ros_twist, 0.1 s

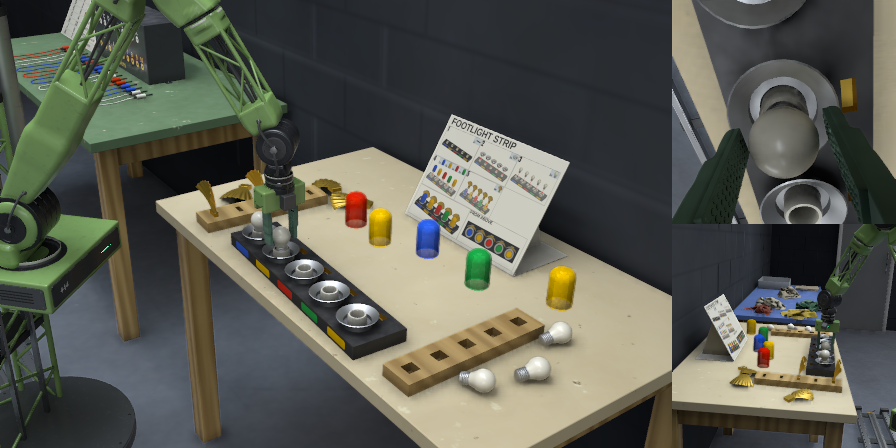R 680 78 80, 0 0 -100, 66 75 0, 55. Base. Camera 1202 -1546 959, -21 87 -44, 97 23 0

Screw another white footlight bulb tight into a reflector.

twist: {linear: {x: 0.000, y: 0.000, z: 0.000}, angular: {x: 0.00, y: 0.00, z: 0.03}}
gripper: {position: 0.041}
cmd_vel: {linear: {x: 0.000, y: 0.000}, angular: {z: 0.00}}
